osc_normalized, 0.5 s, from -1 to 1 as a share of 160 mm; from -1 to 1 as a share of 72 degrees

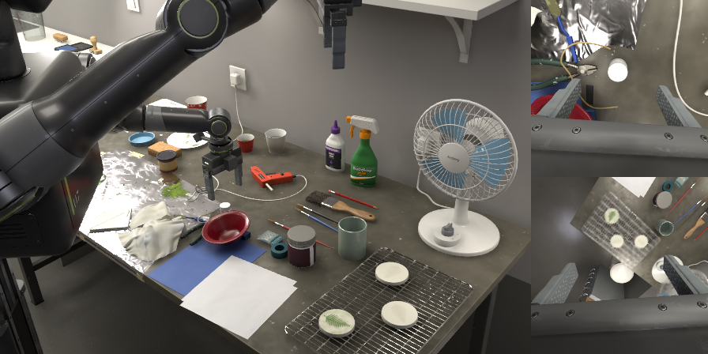R 596 93 623, 0 0 -100, 0 100 0, 110. L 346 553 85, 0 -1 -100, 72 69 0, 96. Camera 462 -904 945, 0 87 -50, 100 -3 -5

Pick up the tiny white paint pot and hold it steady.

[0.000, 0.000, 0.000, 0.000, 0.000, 0.000, -1.00, -0.031, 0.002, -0.298, 0.002, -0.004, 0.000, 0.16]
